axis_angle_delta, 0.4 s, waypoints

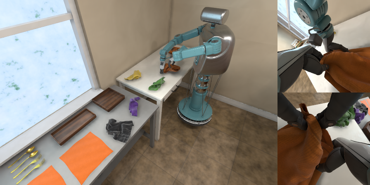R 478 8 828, -9 -42 -90, 20 88 -43, 43, tips 15 19 124, 21 76 125, 4 78 125. L 391 42 910, 9 7 -99, -82 -55 -12, 1, tips 17 -43 122, 21 -60 126, 4 -58 125. Base. Camera 423 1509 1759, 18 -74 -65, -98 -20 -4

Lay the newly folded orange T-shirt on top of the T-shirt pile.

right position: -0.2 -0.7 -0.2; rotation: -0.04 0.85 -0.53 0.1; gripper: 0.0; thumb: 0.2 2.5 -0.6; index: 0.0 -1.9 -0.4; middle: 0.0 -1.3 -0.3
left position: 0.0 0.0 0.0; gripper: 0.0; thumb: 0.4 -3.3 -1.9; index: -0.2 2.8 -1.3; middle: 0.1 1.2 -0.6
base: 0.0 0.0 0.0
